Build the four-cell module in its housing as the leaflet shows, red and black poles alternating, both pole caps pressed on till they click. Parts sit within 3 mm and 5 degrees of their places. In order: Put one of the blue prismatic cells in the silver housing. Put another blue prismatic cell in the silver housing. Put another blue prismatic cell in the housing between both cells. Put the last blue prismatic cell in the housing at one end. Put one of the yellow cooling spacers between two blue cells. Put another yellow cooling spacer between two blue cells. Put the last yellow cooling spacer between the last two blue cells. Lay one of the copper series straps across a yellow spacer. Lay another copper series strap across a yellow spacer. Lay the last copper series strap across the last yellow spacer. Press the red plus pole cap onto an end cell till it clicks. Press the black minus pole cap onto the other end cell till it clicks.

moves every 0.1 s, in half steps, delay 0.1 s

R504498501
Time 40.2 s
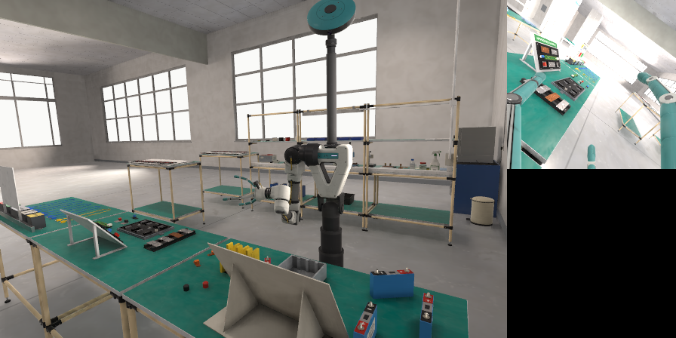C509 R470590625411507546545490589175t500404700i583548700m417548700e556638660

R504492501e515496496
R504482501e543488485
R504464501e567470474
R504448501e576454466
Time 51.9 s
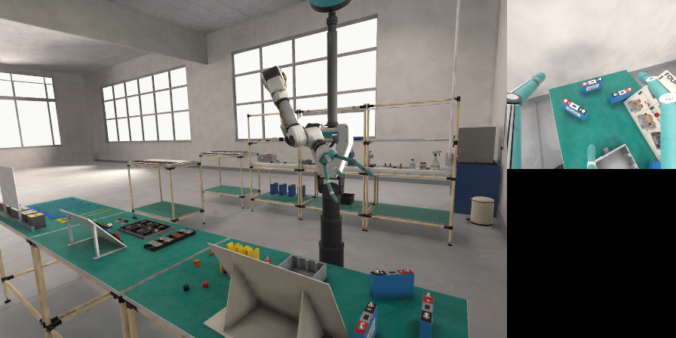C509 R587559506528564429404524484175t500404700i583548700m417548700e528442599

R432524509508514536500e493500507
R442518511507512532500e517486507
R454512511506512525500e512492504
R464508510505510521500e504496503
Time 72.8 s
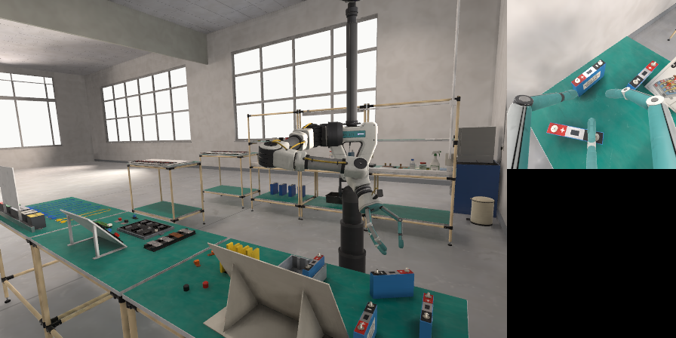C509 R624607465518574435407534514057t500465699i531517699m470518699e528529530

B518546560
B515537548
B510525534
B505513518
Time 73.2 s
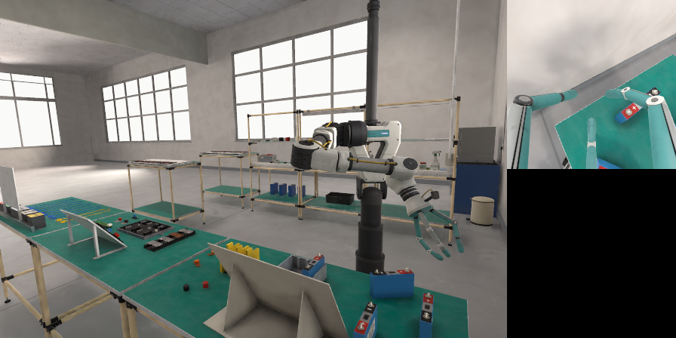C509 R658607455526574439406534501057t500465699i531517699m470518699e551529507

hold
hold
hold
hold
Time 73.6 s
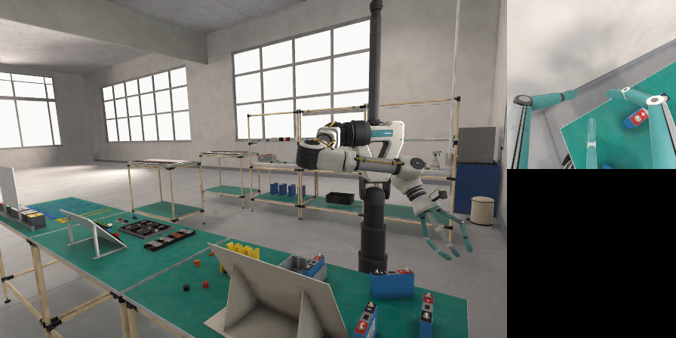C509 R658607455528574439406535500057t500465699i531517699m470518699e552529506

hold
hold
hold
hold
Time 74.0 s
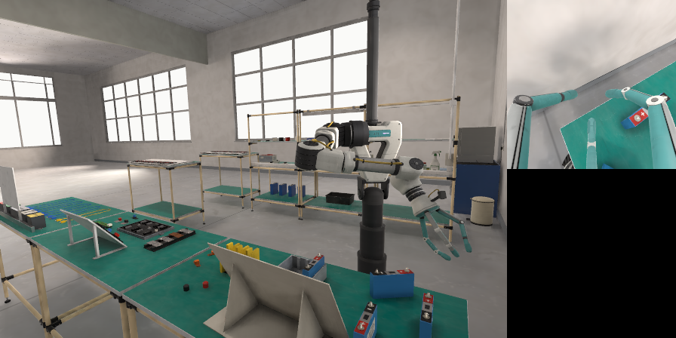C509 R659607455528574439406535500057t500465699i531517699m470518699e554529506

hold
hold
R481504493498504498500
R459510479497508493500
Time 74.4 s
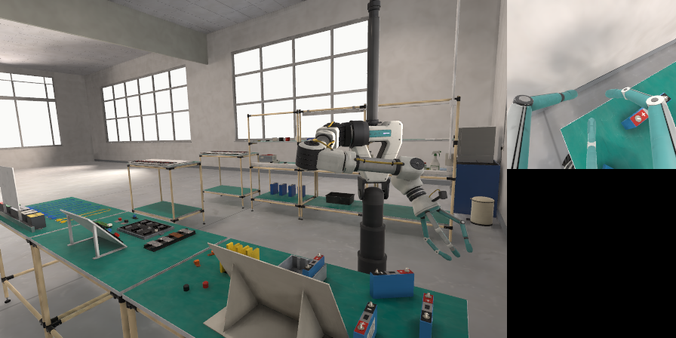C509 R658607455527574439406535500057t500465699i531517699m470518699e553529506

R425522463498518488500
R404528452501526484500
R395532446518534487500e443502539
R400530443535534494500
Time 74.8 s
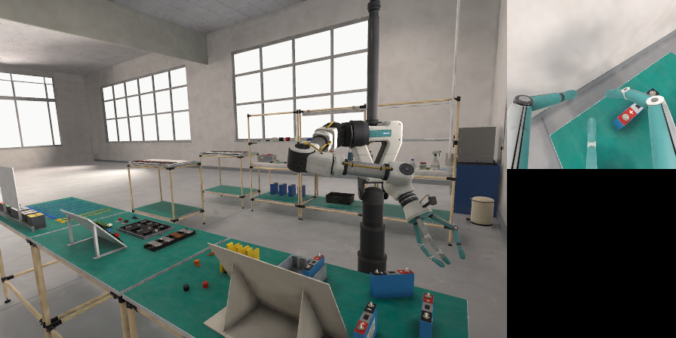C509 R642612447524574438410541515057t500465699i531517699m470518699e543532513

R414524443555532501500
R429520448566530507500
R443518452571526512500
R449518455570522516500
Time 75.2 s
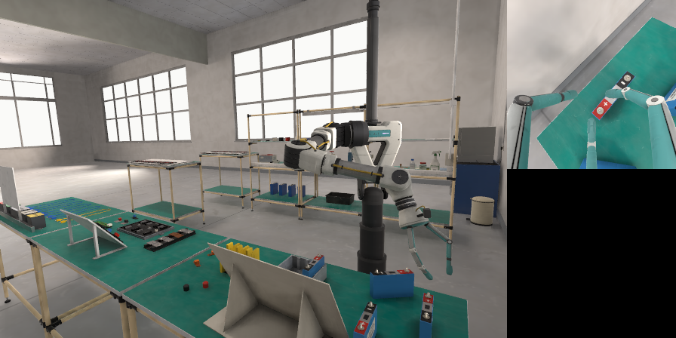C509 R630617440513590460413531540057t500465699i531517699m470518699e545527510

R454522458568520517500
R455526462562518516500
R462532472547514512500
R469536481531508509500
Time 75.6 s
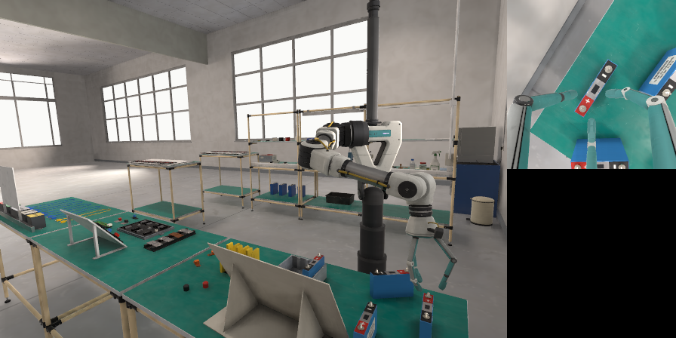C509 R621623435502600496417504556057t500465699i531517699m470518699e559529503

R479528491
R490514496506502503500
hold
hold
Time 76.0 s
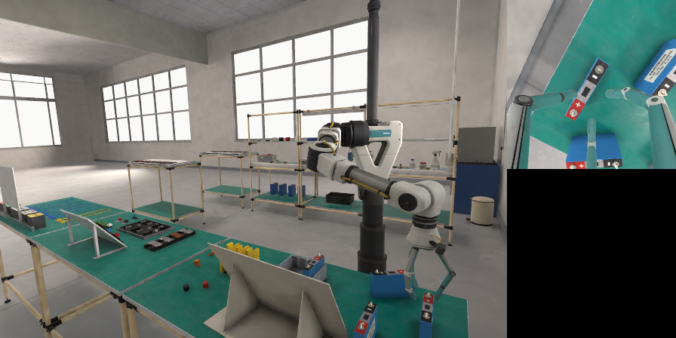C509 R619626434501600500418500557057t500465699i531517699m470518699e563531501

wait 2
R502498502
hold
R504498501
hold
R504498501
hold
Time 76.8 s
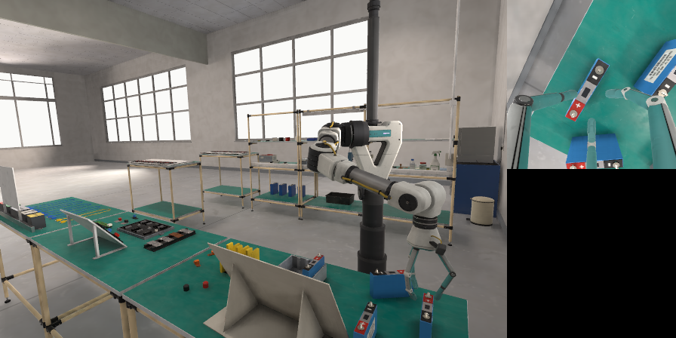C509 R619626434501600500418501557057t500465699i531517699m470518699e564531501

hold
R504516501
R506534499500500502500
R507550497
R507554497t500502500i498499500m501499500
